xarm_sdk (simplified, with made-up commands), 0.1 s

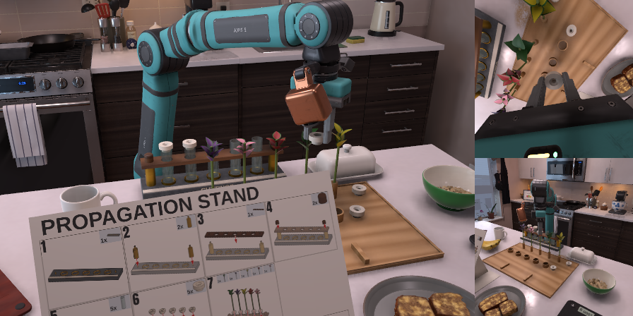R 615 377 213, 1 1 -100, 67 74 1, 32. Camera 1488 79 582, -90 14 -42, 15 99 -1
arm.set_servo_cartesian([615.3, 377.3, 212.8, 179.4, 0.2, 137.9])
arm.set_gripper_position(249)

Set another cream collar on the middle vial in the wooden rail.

arm.set_servo_cartesian([546.3, 314.1, 257.6, 180.0, 0.1, 132.9])
arm.set_gripper_position(203)
